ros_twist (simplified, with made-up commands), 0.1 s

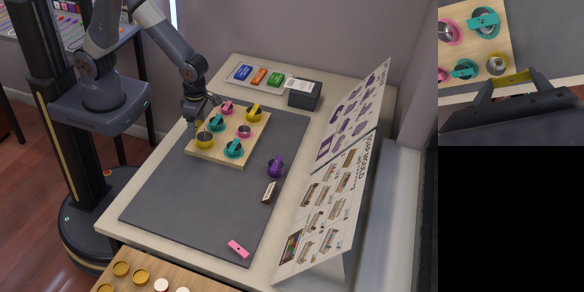R 455 -37 137, 0 -1 -100, 10 -100 1, 77. Base. Camera 915 -949 971, -29 69 -67, 92 38 0

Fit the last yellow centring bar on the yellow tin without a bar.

twist: {linear: {x: 0.028, y: 0.128, z: -0.048}, angular: {x: 0.04, y: 0.01, z: -0.31}}
gripper: {position: 0.072}
cmd_vel: {linear: {x: 0.000, y: 0.000}, angular: {z: 0.00}}
